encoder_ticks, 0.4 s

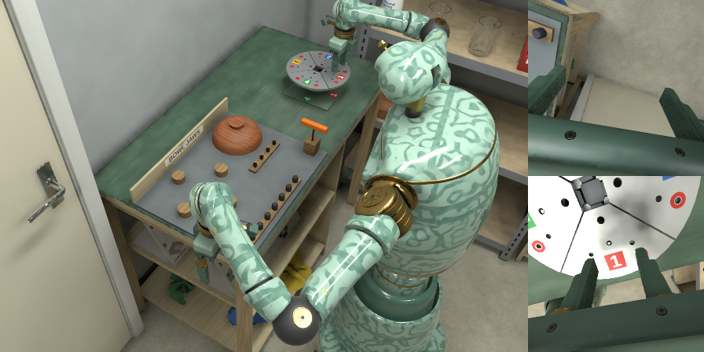R joints 57 88 -36 108 133 -122 -106, 409 -485 139, 1 -1 -100, -20 -98 0, 45. L joints 64 75 -33 113 151 -149 94, 422 420 169, -1 0 -100, -1 100 0, 110. Torso joints 247. Base. Camera 74 994 1178, 26 -63 -74, -92 -40 2
2692,3049,1641,3280,3566,655,839,45,2780,2903,1677,3331,3761,354,3121,110,247,0,0,2048

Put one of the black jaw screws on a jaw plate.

2822,2856,1560,3355,3618,486,1221,20,2779,2903,1678,3331,3760,355,3120,110,247,0,0,2048
